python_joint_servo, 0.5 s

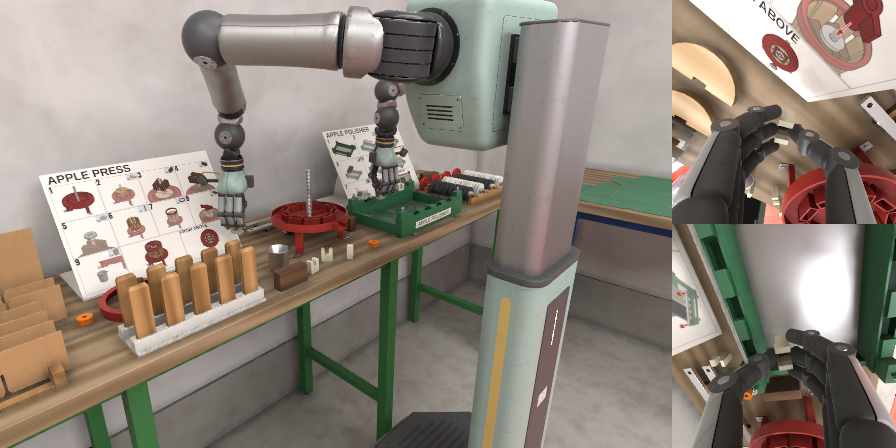R joints 100 38 -124 114 -60 -8 -11, 470 -202 107, 7 -1 -100, -99 11 -7, 11, tips 0 -15 144, 23 11 146, 0 14 147, -23 10 146. L joints 97 38 -125 87 -61 7 -95, 567 285 96, 0 1 -100, 59 -81 -1, 11, tips 0 14 144, 23 -12 146, 0 -15 147, -23 -12 146. Torso joints 827. Base. Camera -430 884 499, 67 -66 -34, -70 -71 -1
right.servo_j([1.748, 0.663, -2.171, 1.991, -1.053, -0.139, -0.191])
right.gripper.move(0.011)
right.move_thumb(0.000, -0.015, 0.144)
right.move_index(0.023, 0.011, 0.146)
right.move_middle(0.000, 0.014, 0.147)
right.move_ring(-0.023, 0.010, 0.146)
left.servo_j([1.700, 0.660, -2.175, 1.517, -1.058, 0.121, -1.658])
left.gripper.move(0.011)
left.move_thumb(0.000, 0.014, 0.144)
left.move_index(0.023, -0.012, 0.146)
left.move_middle(0.000, -0.015, 0.147)
left.move_ring(-0.023, -0.012, 0.146)
torso.move(0.827)
base.move(0.000, 0.000, 0.000)

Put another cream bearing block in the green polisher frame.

right.servo_j([1.736, 0.901, -2.129, 1.863, -1.061, -0.127, -0.636])
right.gripper.move(0.000)
right.move_thumb(0.000, -0.012, 0.143)
right.move_index(0.023, 0.010, 0.146)
right.move_middle(0.000, 0.011, 0.146)
left.servo_j([1.699, 0.659, -2.175, 1.515, -1.057, 0.122, -1.658])
left.gripper.move(0.000)
left.move_thumb(0.000, 0.011, 0.143)
left.move_middle(0.000, -0.010, 0.145)
left.move_ring(-0.023, -0.011, 0.145)
